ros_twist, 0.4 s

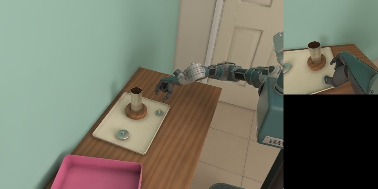R 546 -118 117, 30 40 -86, 80 -61 0, 26, tips 15 20 124, 15 78 126, 6 44 74, -10 41 66, -21 40 60. Base. Camera 325 916 1002, 23 -73 -64, -95 -31 1

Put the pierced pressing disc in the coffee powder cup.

twist: {linear: {x: -0.039, y: -0.007, z: -0.091}, angular: {x: -0.02, y: 0.01, z: -0.01}}
gripper: {position: 0.012}
thumb: {thumb_x: 0.001, thumb_y: 0.009, thumb_z: -0.003}
index: {index_x: 0.002, index_y: -0.020, index_z: -0.003}
middle: {middle_x: 0.000, middle_y: 0.000, middle_z: -0.003}
ring: {ring_x: 0.000, ring_y: 0.000, ring_z: -0.002}
little: {little_x: 0.000, little_y: 0.000, little_z: -0.003}
cmd_vel: {linear: {x: 0.000, y: 0.000}, angular: {z: 0.000}}
